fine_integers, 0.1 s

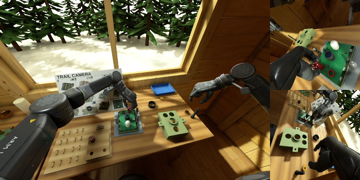R 376 -451 173, 0 1 -100, 49 87 1, 23, tips 15 20 125, 15 73 126, 6 44 74, -10 40 66, -21 39 59. L 490 -76 75, 0 0 -100, 62 78 0, 19, tips 15 -29 124, 24 -62 125, 5 -62 125, -10 -43 56, -22 -42 50. Base. Camera 96 -22 566, 74 -17 -65, -22 -98 1
37632,-45089,17309,8006,30357,106,2332,1481,1999,12473,1515,7297,12554,616,4364,7421,-1026,3983,6576,-2122,3866,5939,49013,-7619,7493,-10397,-29640,-47,1864,1529,-2858,12400,2440,-6226,12530,532,-6218,12465,-1006,-4259,5573,-2184,-4180,5049,0,0,0

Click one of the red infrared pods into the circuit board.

37640,-45093,17293,8005,30358,113,2329,1497,1981,12476,1506,7223,12549,612,4379,7447,-1034,3983,6578,-2088,3858,5931,48925,-7683,7372,-10397,-29638,-56,381,1818,-5698,11312,2170,-4741,12014,515,-4932,11882,-1011,-4248,5575,-2147,-4180,5048,14,-11,-2
